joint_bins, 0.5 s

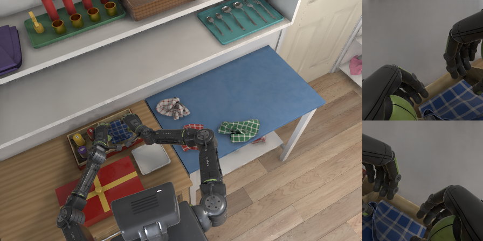R joints 79 28 -102 75 3 -32 104, 704 -85 871, 50 25 -83, 85 7 53, 27, tips 15 25 124, 21 68 125, 4 65 125, -13 68 122, -27 74 110. L joints 59 15 -65 66 14 -28 57, 710 1 870, 46 -32 -83, -82 19 -53, 28, tips 15 -25 124, 21 -69 125, 4 -67 125, -13 -66 122, -28 -69 110. Torso joints 375. Base. Camera -196 -9 2206, 49 -22 -84, -46 -89 -4

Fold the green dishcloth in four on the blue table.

127 129 128 130 127 127 128 81 128 129 128 128 127 128 128 128 128 128 129 128 128 126 128 127 129 129 130 127 127 128 79 128 127 128 129 129 128 128 128 128 128 128 128 128 127 128 128 128 128 128
